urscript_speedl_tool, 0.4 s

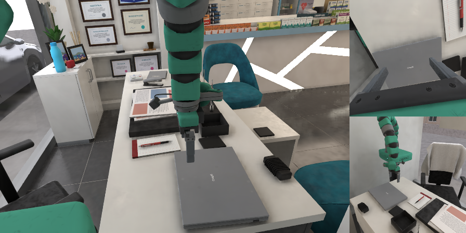R 17 366 521, 0 100 1, -8 -1 100, 110. Camera 521, -2 46 89, 100 5 0

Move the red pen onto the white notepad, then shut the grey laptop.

halt
